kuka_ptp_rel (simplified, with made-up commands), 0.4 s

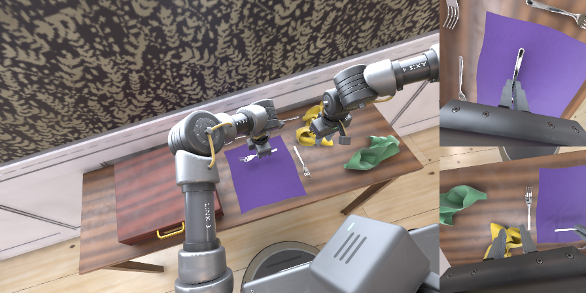R joints 124 26 -124 117 -61 19 -9, 473 -206 136, 0 0 -100, -11 99 0, 29. L joints 111 -8 -127 84 -52 25 -87, 536 1 50, -1 1 -100, -100 -1 1, 5. Torso joints 609. Base. Camera 128 145 883, 51 -1 -86, -26 -95 -15

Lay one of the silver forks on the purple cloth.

R: PTP_REL {A1 -1.74, A2 -0.69, A3 0.43, A4 0.16, A5 0.13, A6 -1.68, A7 7.80}
L: PTP_REL {A1 -4.76, A2 0.26, A3 1.71, A4 -1.78, A5 -2.57, A6 -4.01, A7 -2.47}
L: GRIP(0.0)
